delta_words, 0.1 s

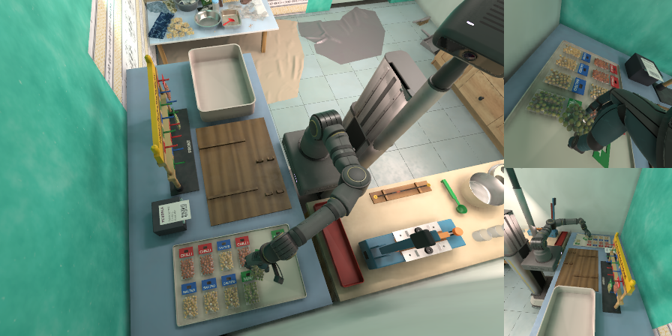R 48 936 65, 19 94 -28, -96 24 17, 32, tips 13 7 104, 13 66 106, 5 36 58. Base. Camera 1001, 3 90 44, 100 -3 0

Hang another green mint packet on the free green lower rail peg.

R left 30 up 12 away 37 tipnear 9 cw 14 tipright 9 close 15t500504500i501497500m500500500
